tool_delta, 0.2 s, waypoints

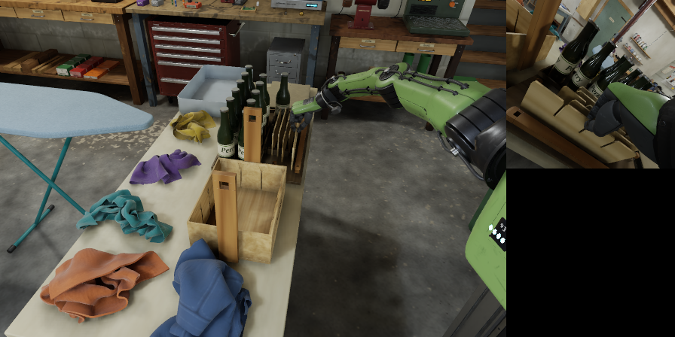R 166 661 1087, -12 98 13, -97 -14 19, 0, tips 15 42 124, 16 54 125, 6 44 68, -10 40 60. Base. Camera 773, 0 61 79, 100 -1 0

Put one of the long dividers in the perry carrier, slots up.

R500500493t503525488i505475487m500500497r500501498 B500500500
